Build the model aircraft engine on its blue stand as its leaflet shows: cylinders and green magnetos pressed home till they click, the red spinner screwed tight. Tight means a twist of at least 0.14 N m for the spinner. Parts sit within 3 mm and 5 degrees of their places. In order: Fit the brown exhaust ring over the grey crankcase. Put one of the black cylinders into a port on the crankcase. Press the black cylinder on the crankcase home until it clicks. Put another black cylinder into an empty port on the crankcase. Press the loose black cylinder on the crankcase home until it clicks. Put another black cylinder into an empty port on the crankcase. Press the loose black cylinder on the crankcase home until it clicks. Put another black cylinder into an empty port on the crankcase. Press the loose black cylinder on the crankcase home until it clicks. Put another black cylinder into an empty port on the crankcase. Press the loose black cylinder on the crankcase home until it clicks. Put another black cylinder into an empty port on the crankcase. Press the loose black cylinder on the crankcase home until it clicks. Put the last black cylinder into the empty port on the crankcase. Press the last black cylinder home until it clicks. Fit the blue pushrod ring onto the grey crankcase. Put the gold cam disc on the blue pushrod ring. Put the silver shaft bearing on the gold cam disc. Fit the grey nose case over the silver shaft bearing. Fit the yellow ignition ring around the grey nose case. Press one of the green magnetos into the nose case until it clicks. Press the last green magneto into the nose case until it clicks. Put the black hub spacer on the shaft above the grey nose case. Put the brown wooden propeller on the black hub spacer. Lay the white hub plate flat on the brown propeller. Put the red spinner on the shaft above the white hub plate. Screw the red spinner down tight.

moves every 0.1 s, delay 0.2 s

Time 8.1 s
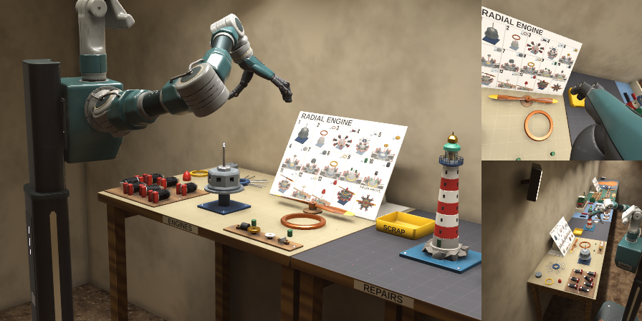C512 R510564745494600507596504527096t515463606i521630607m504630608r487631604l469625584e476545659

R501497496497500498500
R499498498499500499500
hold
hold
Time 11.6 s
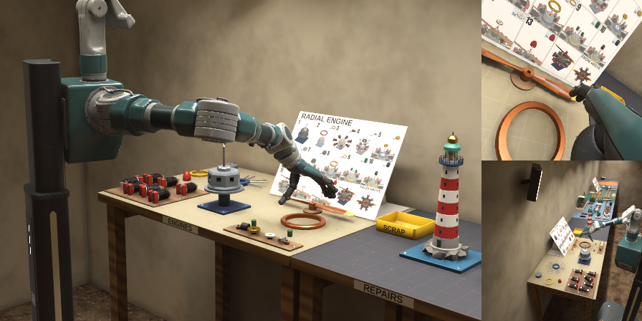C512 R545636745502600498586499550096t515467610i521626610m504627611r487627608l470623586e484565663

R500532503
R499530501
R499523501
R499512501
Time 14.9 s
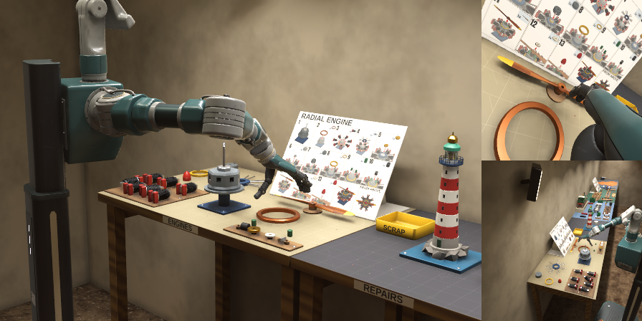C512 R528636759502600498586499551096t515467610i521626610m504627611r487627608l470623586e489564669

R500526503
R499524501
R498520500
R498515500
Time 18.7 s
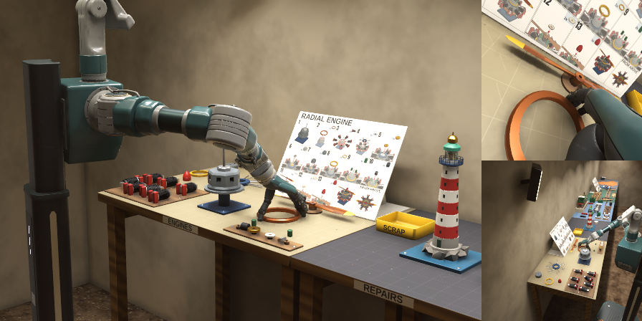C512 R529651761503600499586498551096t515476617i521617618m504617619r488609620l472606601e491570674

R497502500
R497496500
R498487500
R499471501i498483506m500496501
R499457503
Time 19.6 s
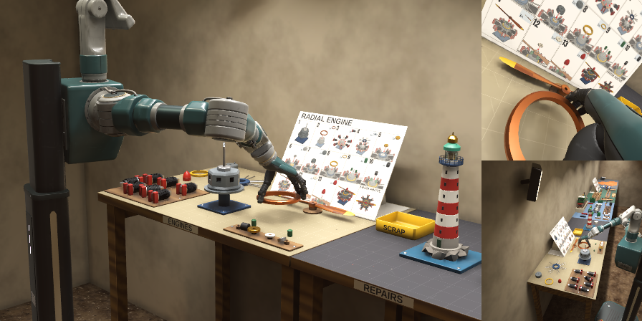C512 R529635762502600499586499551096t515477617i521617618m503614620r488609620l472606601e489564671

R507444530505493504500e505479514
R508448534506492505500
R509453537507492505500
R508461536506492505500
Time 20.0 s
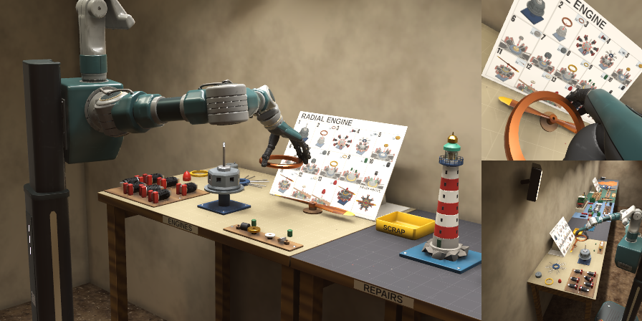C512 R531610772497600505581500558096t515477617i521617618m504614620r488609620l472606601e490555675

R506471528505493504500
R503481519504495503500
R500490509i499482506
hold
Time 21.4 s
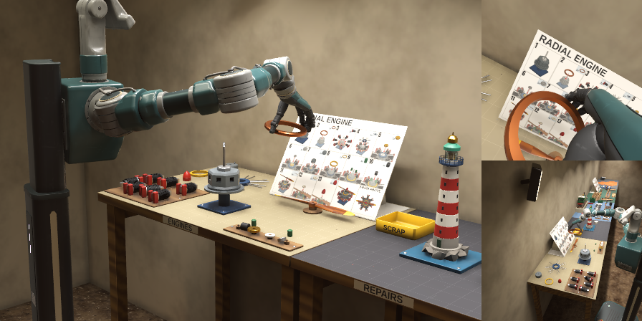C512 R535591788487598514573500569096t515477617i522617618m504614620r488609620l472606601e495550687

B487504501
B473509502
B460514504
B450517504
B444519505
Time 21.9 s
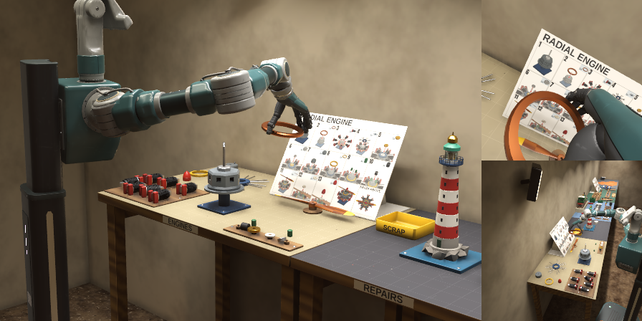C512 R530591788487598514573500569096t515477617i522617618m504614620r488609620l472606601e490550686

B442519505
B445518505
B452516504
B462513503
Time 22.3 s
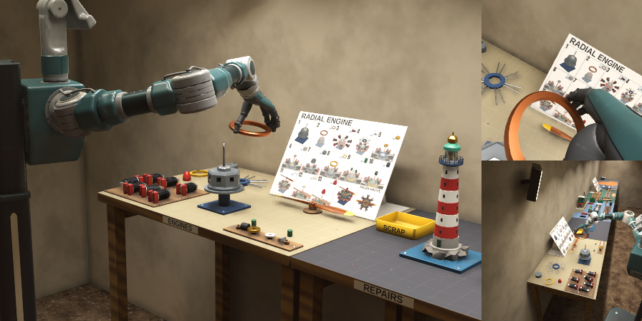C512 R508590786487598514572500570096t515477617i522617618m504614620r488609620l472606601e467550683

B474509502
B487504501
hold
hold
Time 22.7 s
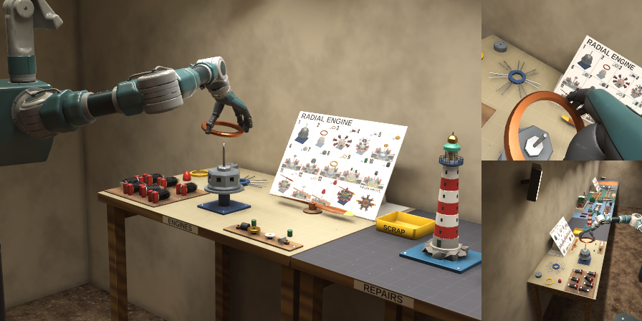C512 R486590783487598514571500571096t515477617i522617618m504614620r488609620l472606601e449550681

hold
hold
hold
hold
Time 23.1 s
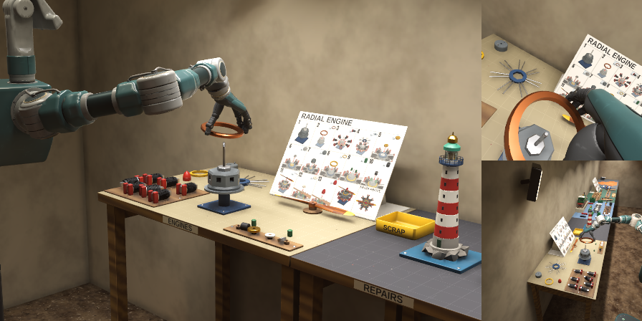C512 R487591783486598514571500570096t515477617i522617618m504614620r488609620l472606601e449550681

R499499500
hold
Rt499503501i498481507m501496502
hold
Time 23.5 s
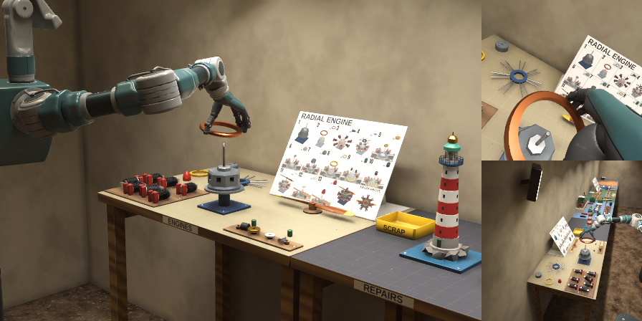C512 R486591783487598514571500571096t515477617i522617618m504614620r488609620l472606601e448550681

R499504501
R500510501t499503500i499483505m501497500
R501520501t499502500i499486505m501499500
R501528501t498503500i499485505m501498500
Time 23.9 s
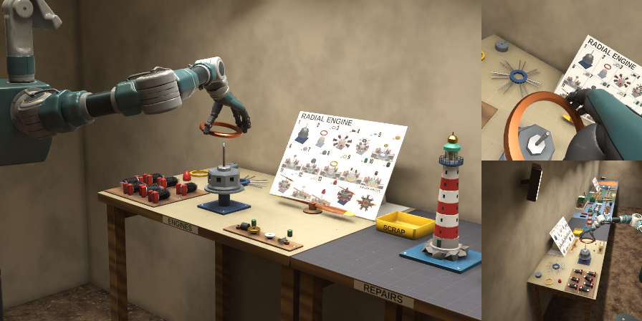C512 R486591783487598514571500571096t515476617i521616619m504614621r488609620l472606601e448550681

R500533500t498504501i499482506m501497501
R498533500i499481506
R498528500i499482506
R498521500
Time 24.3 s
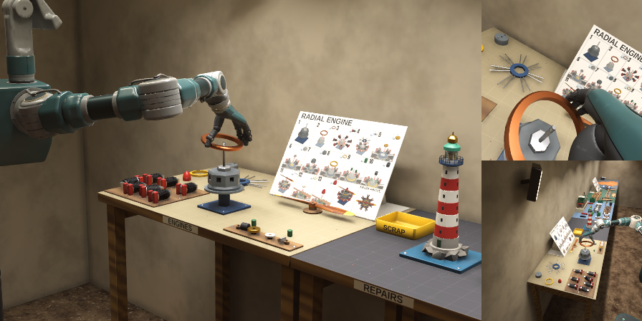C512 R487603784487598513571500571096t515476616i522617619m504614620r488609620l472606601e449555681

R499511500
hold
hold
hold
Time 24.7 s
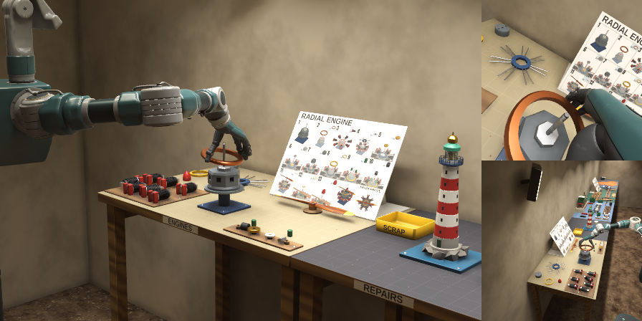C512 R486612783487598513571500571096t515477617i522617618m504614620r488609620l472606601e450558680

hold
hold
R498498501
hold
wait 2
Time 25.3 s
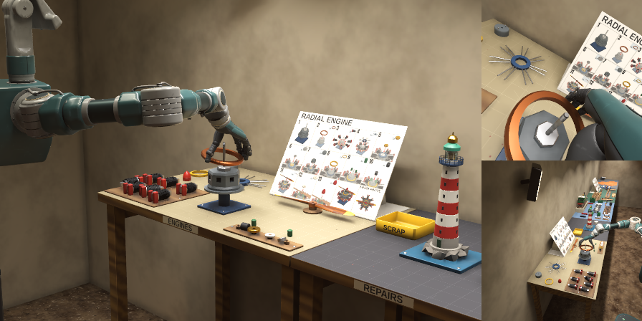C512 R487612784487598514571500571096t515477617i522617618m504614620r488609620l472606601e450558680

R500506502501500499500
R502514503501500498500e501503502
R502520503
R500520503501500499500
R499521501
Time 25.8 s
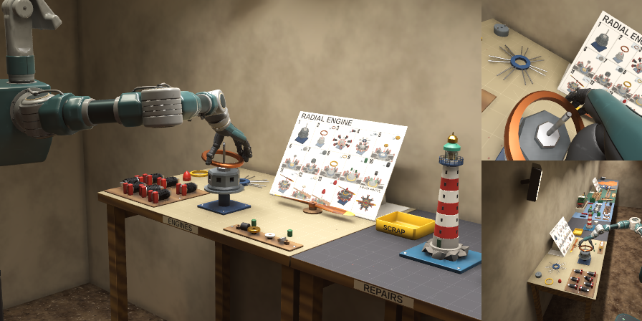C512 R487615784488598514571498571096t515477617i522617618m504614620r488609620l472606601e450559681

R498521500500501499500
R498522500
R498521501
R499518500
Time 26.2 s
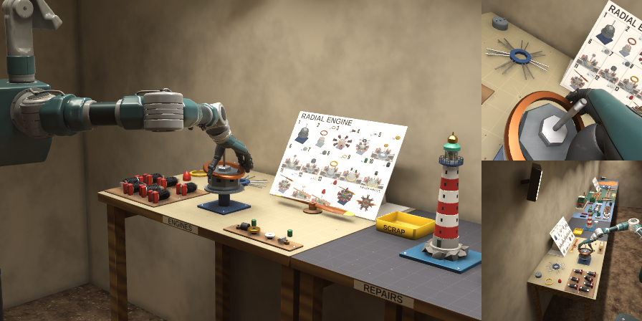C512 R488624785489598515571497570096t515477617i522617618m504614620r488609620l472606601e451563682

R498513500
R498507500
hold
hold
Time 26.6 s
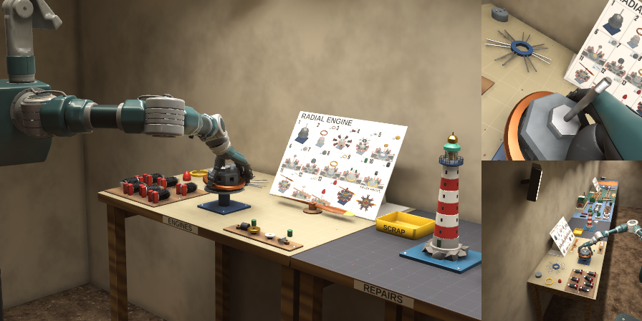C512 R488632785489598515571497570096t515477617i522617618m505614620r488609620l472606601e451566683

Rt501502501i499486505m500497501
R499498500t500501500i500495502m500499500
Rt500499500i500501500m500501500r500501500
R499496500t497499499i500501499m500501499r500502499l500502499
R499490499t498498499i500501499m500502499r500502498l500503498
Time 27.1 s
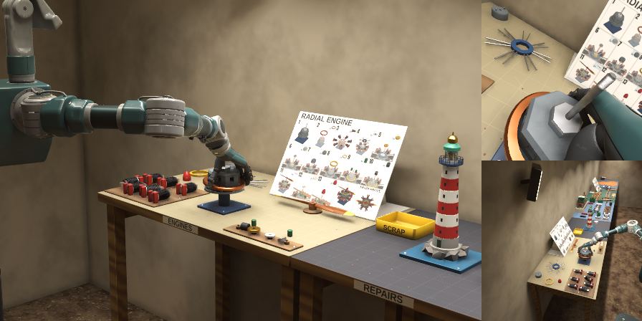C512 R488633785489598515571497570096t516476617i522617618m504615620r488609620l472606601e451566683

R500482498t499497498i500503497m500503497r500505497l500504497
R502472497500499500500t501492494i499508493m500509493r500515490l500510491
R504462495t500493494i499508493m500510493r500512492l499513488
R506454493t501496496m500507495r500510492e496482493
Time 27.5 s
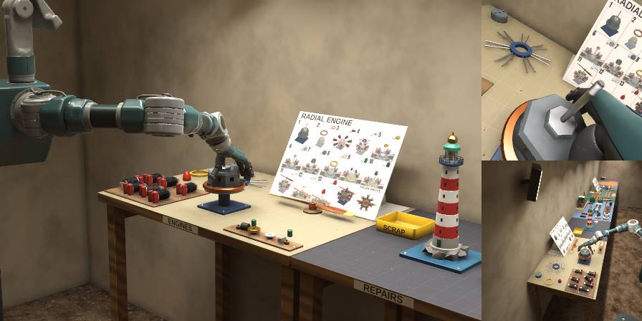C512 R488630784489598515571497570096t513475616i522619617m504617619r488611619l472609599e451565682

R506451493t501499498i500501498r500505496e496481495
R505453494e497483498
R504457495
R503466496
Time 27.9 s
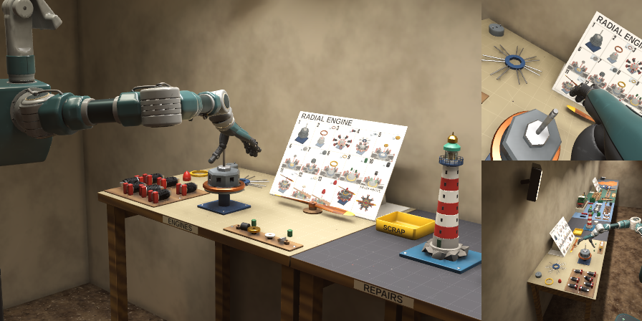C512 R491610781489598515571497571096t515467610i521627610m504627612r488626608l470622587e449558679

R502477498i500500501
R500489499
hold
hold
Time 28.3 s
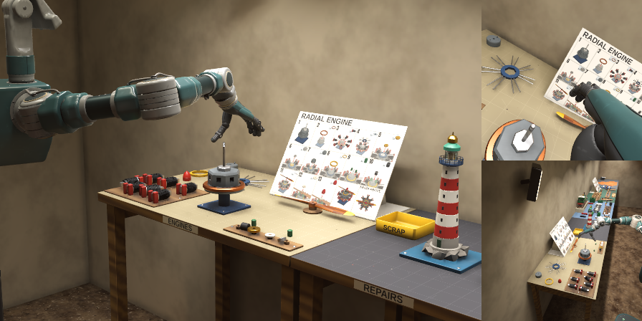C512 R493596779489598515571497570096t515467609i521626610m504627612r488627608l470622587e448553678

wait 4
R498500501
hold
hold
R499500500
hold
Rt500502502i500497502m500499501r500498501
Rt500507507i501491508m501494505r499480507l500492507
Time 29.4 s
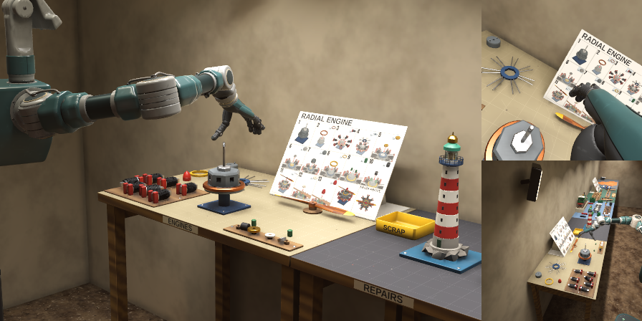C512 R493595780489598515571497571096t515467609i521626610m504627612r488627608l470622587e448553678

Rt501514511i502485512m501487510r500435499l503461519
Rt502516510i502484510m502483511r502423473l507428503
Rt500513506i501488506m501486508r503445455l508430469
Ri501494503m501492504r502478465l505461456
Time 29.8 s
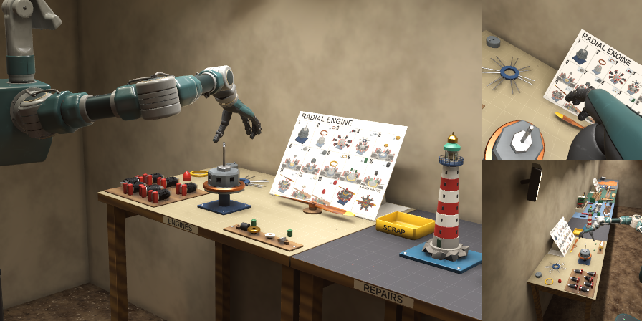C512 R493595779489598515571497571096t516477619i523615620m505618619r487578613l472594603e448553678

Rr501495485
Rl500500493
Rr500500498l501500498
R498498501t500508502i500497501m500497500r500500496l500500498
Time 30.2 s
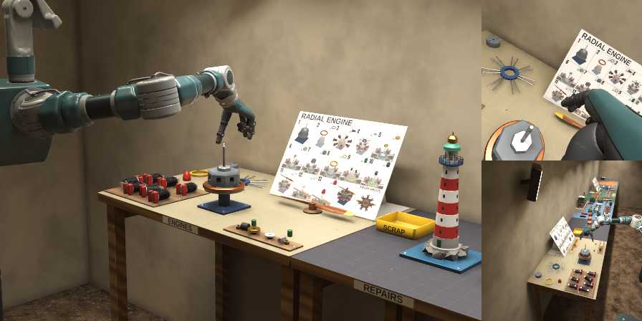C512 R493595779489598515571497571096t515488623i524606624m506607625r490540570l478539562e448553678

R496490502500502500500t500514501i500492501m500491500
R492483505500505500500t500516501i500487501m500488500
R479487513499515500500t500512500i500488500m500488500
R467496522498525499500t500512500i500489500m500488500
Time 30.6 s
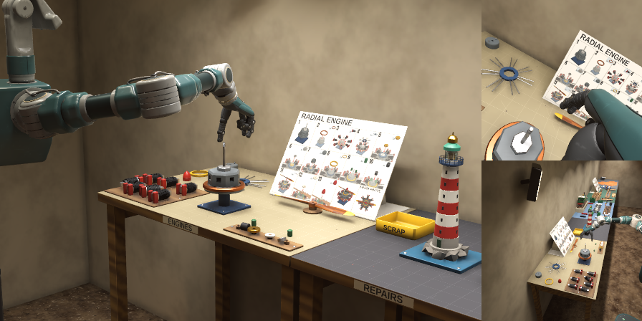C512 R492593780489598515572497569086t515499624i524599626m506600625r490540566l478539560e448552679

R458505529498532499500t500512500i500489500m500488500
R454511531499535499500t500510500i500489500m500488500
R454514531499536499500t500503500i500490500m500490500
R455513530499537499500t500502500i500495500m500495500
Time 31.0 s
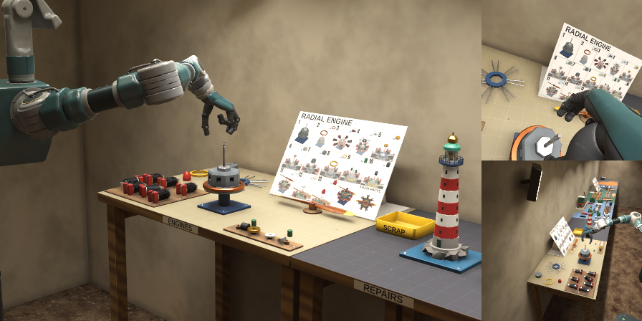C512 R478593789495599516593498538055t515514624i524583626m506584625r490540566l478539560e449545686

R459512528498537499500t500500499i500499500m500499500
R462511526498536500500t500507499i500497499m500497499r500500498l501501498
R466510523499536501500t500499500i500499500m500499500r501500500l501500500
R469510521499536501500t500505500i500496500m500497500r500500499l501500499e483502562
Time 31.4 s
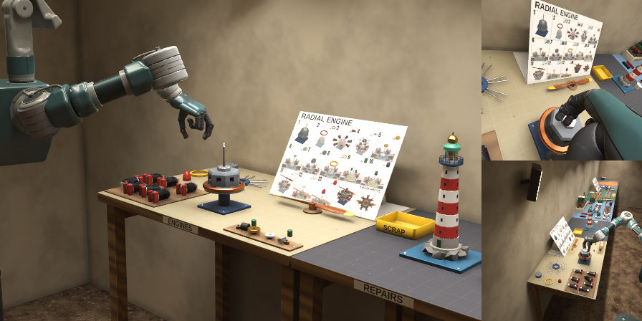C512 R460598802505599514599497485045t515517624i524577626m506577625r490540566l478539560e449539714

R472508519499536501500t500498500i500501500m500500501r500500501l500500501e474492559
R474507518499536500500t500499500e468487554
R477505516499536500500m500501500e475503547
R478506515499536501500e487528539
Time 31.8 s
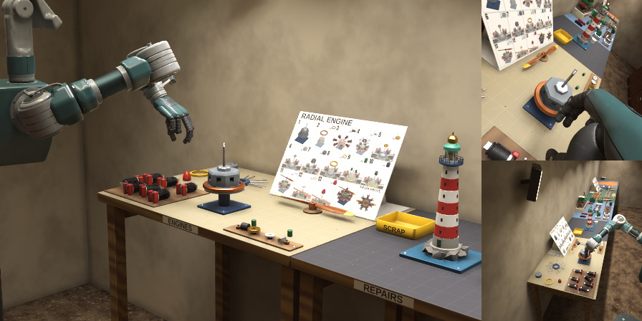C512 R449602809509599510582498442039t515520624i524574625m506575625r490540565l479539559e441537741

R481507514500536502500e488530534
R482507513500536501500e480514531
R482505512500536501500e475503529
R482504511500536501500e476503526
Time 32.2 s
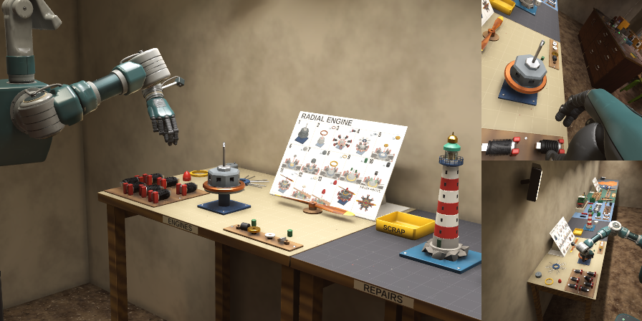C512 R440605815510599503540498408043t515518624i524576625m506576625r490540566l479539560e432543758

R484504510501536501500e480506522
R485505510501535501500e483509518
R485505510501535501500e489512513
R484505510501535501500e499518507
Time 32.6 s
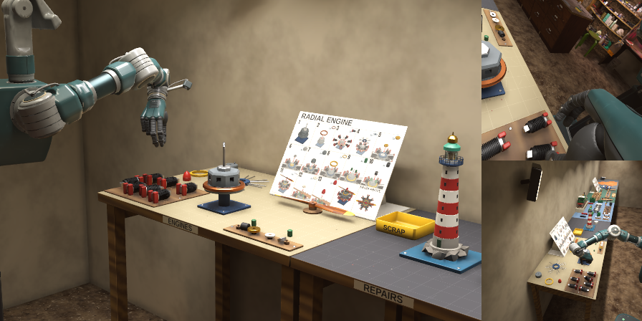C512 R432608821508600497481498402043t515518624i524576625m506576625r490540566l479539560e422545769

R484505510501536501500e508522500
R485506509502536501500e516522493
R485505508502536500500e521519487
R485505508501536500500e523520482
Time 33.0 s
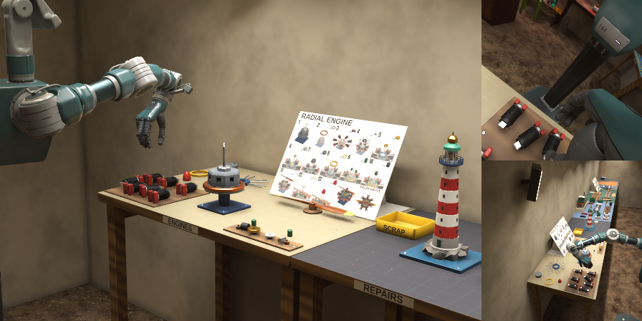C512 R426610825505600494439499421043t515518624i524576625m506576625r490540566l479539560e421551772

R485505509501536500500e524520478
R484505509502536500500e525516476
R484505509502536500500e524515474
R484505509502536499500e522512473
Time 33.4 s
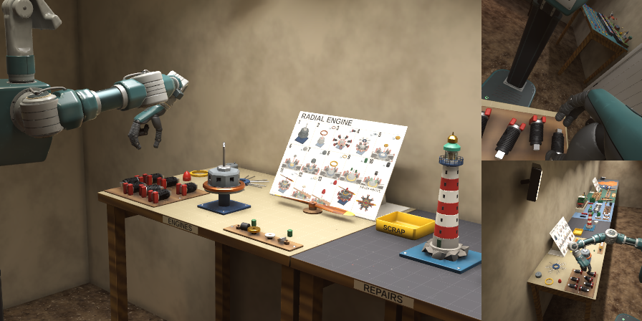C512 R419612830501600495405499470043t515518624i524576625m506576625r490540566l479539560e431559765

R484505509502536499500
R483505509502536499500
R483507509502536499500
R484509510502536498500
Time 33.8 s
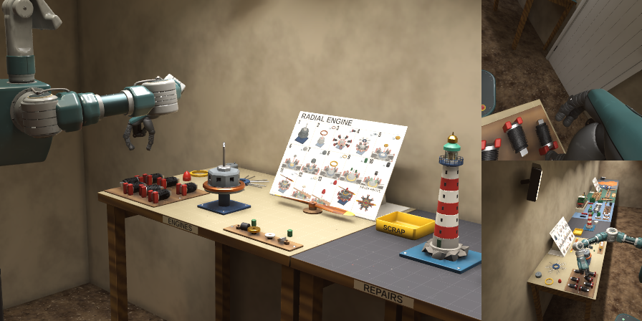C512 R414614833499600497401500516043t515518624i524576625m506576625r490540566l479539560e440563754

R484517510502535498500
R485525508501532498500
R489527505501522499500
R494524503501510499500
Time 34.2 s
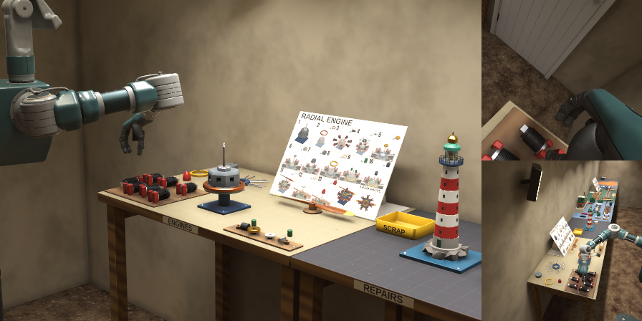C512 R407618838499600499423500564043t515518624i524576625m506576625r490540566l479539560e444558746

R498515501500503499500
R499506499500501500500
R499500499
hold
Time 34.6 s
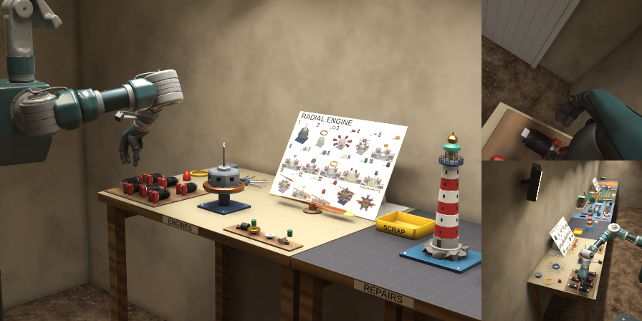C512 R405628840500600499438500578043t515518624i524576625m506576625r490540566l479539560e443557747

hold
hold
R498506500
R498513501
R498522501500500499500
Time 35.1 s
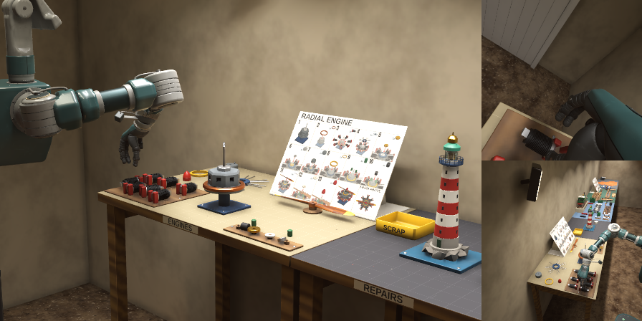C512 R405628839499600500438500578043t515518624i524576625m506576625r490540566l479539560e444557747

R498527501
R498527501
R499524501
R499520500
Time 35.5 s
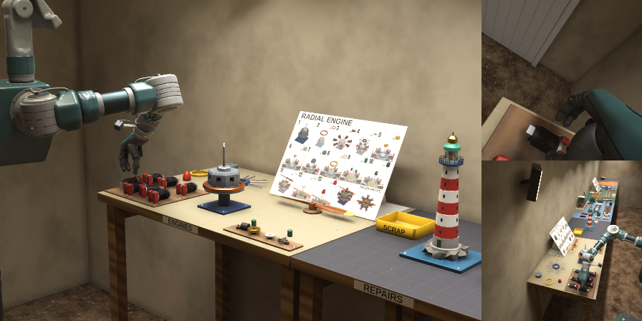C512 R404636840500600500438500578043t515518624i524576625m506576625r490540566l479539560e443561749

R499516499
R499508500
R499503500
hold
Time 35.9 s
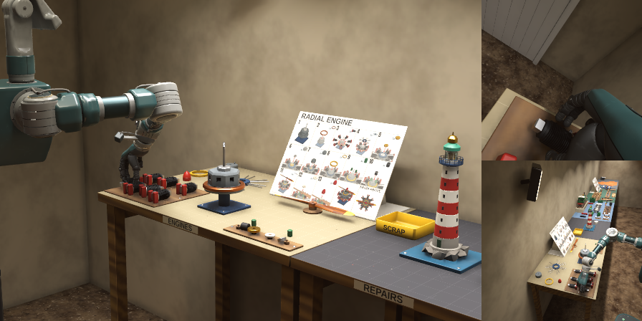C512 R404645840500600500438500578043t515518624i524576625m506576625r490540566l479539560e443566750

hold
hold
hold
R500499499
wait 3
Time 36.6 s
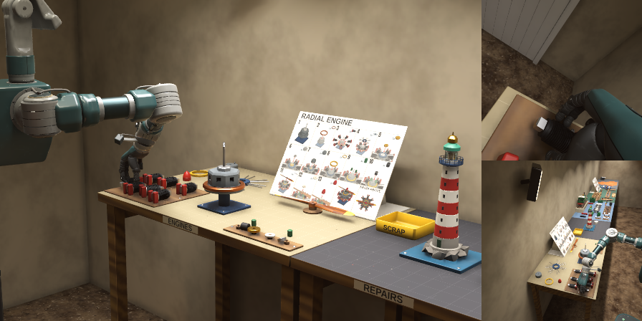C512 R404646840500600500438500578043t515518624i524576625m506576625r490540566l479539560e443567750

Rt500504500i500495500m500495500
hold
Rt500504500i500496500m500495500
Rt500503500i500496500m500495500
Rt500503500i500496500m500495500
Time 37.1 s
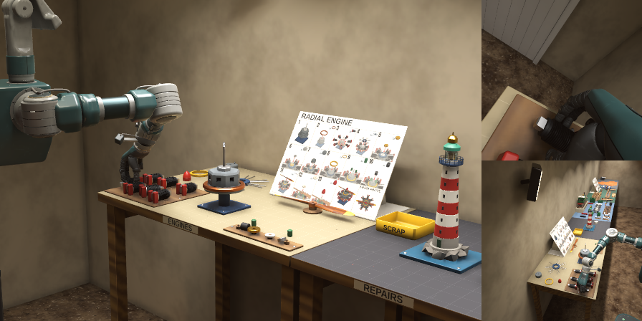C512 R405646840500600500438500578038t515520624i524573625m506573625r490540566l479539560e443567750

Rt500503500i500496500m500499500
Rt500499500i500501500m500499500
Rt500507499i499498500m500496499r500500499l500500499
Rt501515497i499494498m500492497r500500497l501500497
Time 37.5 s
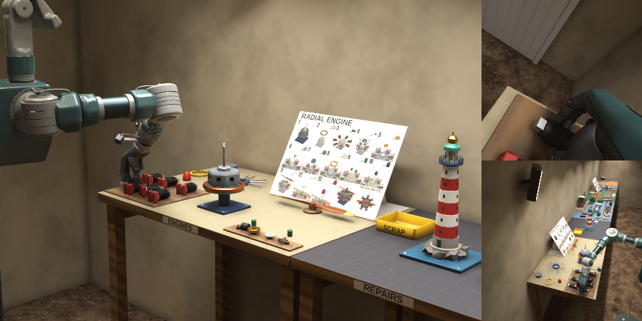C512 R405646840500600500438500578031t515522624i524568625m506568626r490540566l479539560e443567750

Rt502520495i499490497m500490496
R499495500t501519495r500500497l501500497
R499487500t501520495i499491498m499490497r500500497
R501476498500497500500r500500497l500500498
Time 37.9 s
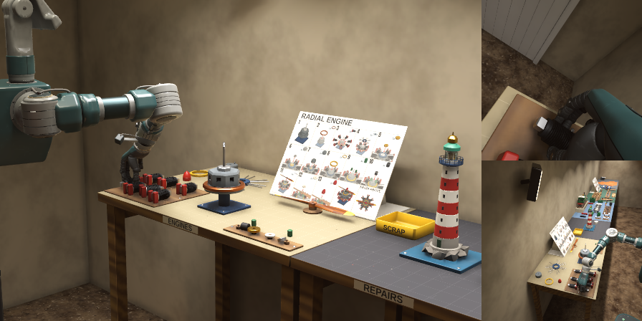C512 R405646840500600500438500578028t515524624i523568625m507567625r490540564l479539557e443567750

R503465495500491500500r500500497l500500498
R508464490500484500500
R514474484500475501500r500501497l500501498
R517485480500470501500
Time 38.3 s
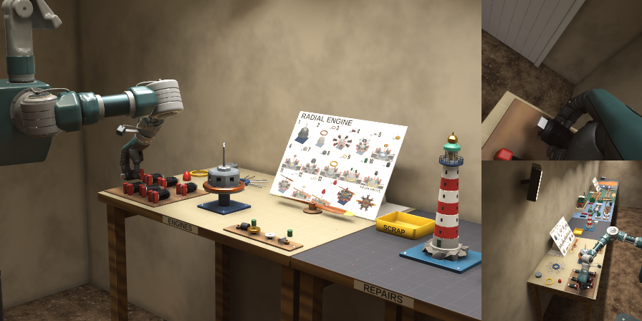C512 R405639839500600500435500576028t515524624i523568625m506567625r490540561l479539555e444563748

R518491479500468501500
R518494479500467500500r499501498l500501498
R517495480499467500500
R517495480499468500500
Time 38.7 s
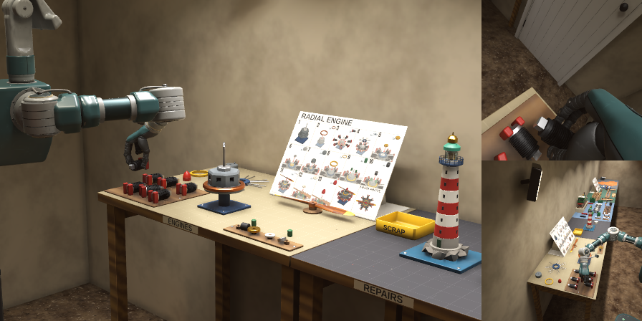C512 R413629831500600501409500542028t515524624i523568625m506567625r490541558l479540553e446567744

R517495480499468500500t501519495r500502499l500501500
R518495479499468500500
R518495479499468500500
R518495480500468500500
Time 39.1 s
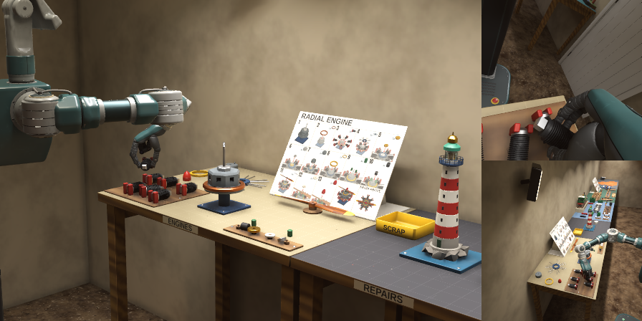C512 R420627824500600501400500502028t515524624i523568625m506567625r490542556l478541551e445569747

R518495480500467500500
R518494479499467499500
R518494479499468499500e497486504
R518495480499468500500e496476503
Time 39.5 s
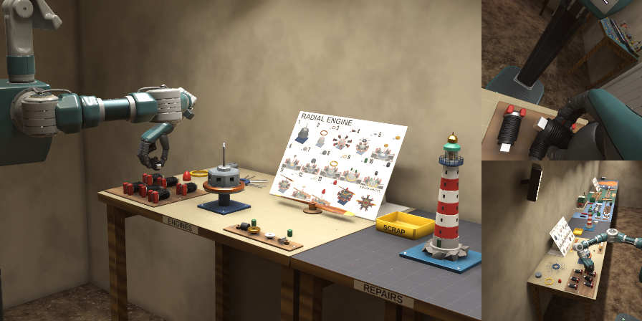C512 R428625815499600501410500456028t515524624i523568625m506567625r490543556l478542551e443568749

R518495480499468500500e496473501
R518494480500468499500e498474498
R518494479500468500500e500477492
R518494479499468500500
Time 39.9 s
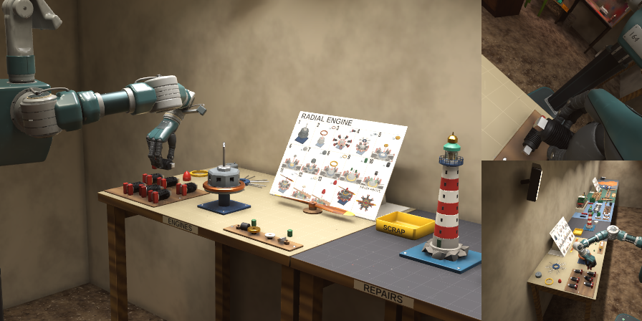C512 R437622805499600501446500416028t515524624i523568625m506567625r490543556l478542551e442559750

R518495479499468500500e502481487
R518494480500469500500e502478485
R517493480500469500500e503480481
R517494479500468500500e505485477
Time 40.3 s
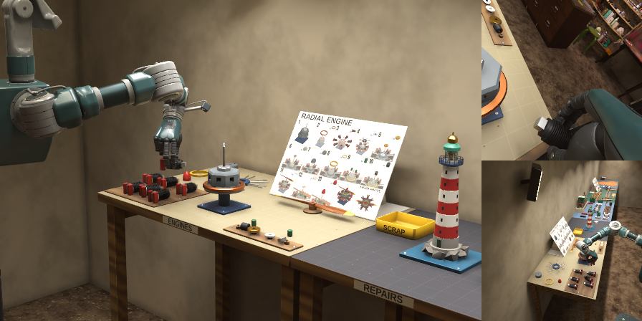C512 R445620797499600500484500401028t515524624i523568625m506567625r490543556l478542551e443550745

R518494479500468500500e506487473
R518494480500468500500e506487471
R517495480499468500500
R517495480499469500500
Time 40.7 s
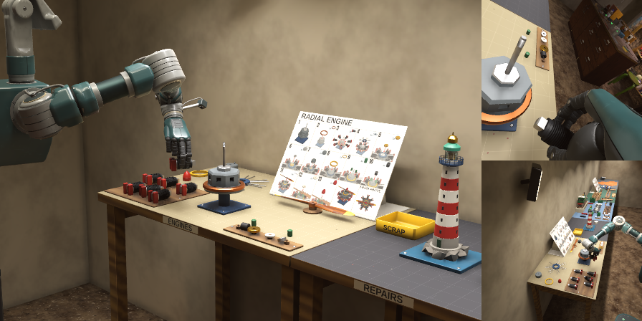C512 R454618787499600500537501407028t515524624i523568625m506567625r490543556l478542551e445542734

R518494480500469500500
R518494480500468501500
R518494481500468501500e503501452
R520494482500469500500
